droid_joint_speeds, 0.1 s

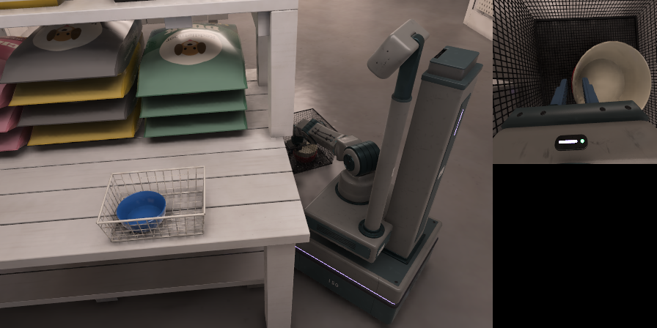R joints 27 101 -34 33 48 27 156, 660 -461 71, 31 -31 -90, -50 -86 12, 28. Torso joints 13. Camera -380 1130 1441, 53 -59 -61, -76 -65 -4

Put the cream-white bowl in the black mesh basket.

[-0.06, -0.22, 0.11, 0.33, 0.04, -0.08, -0.18, 0.74, 0.002]
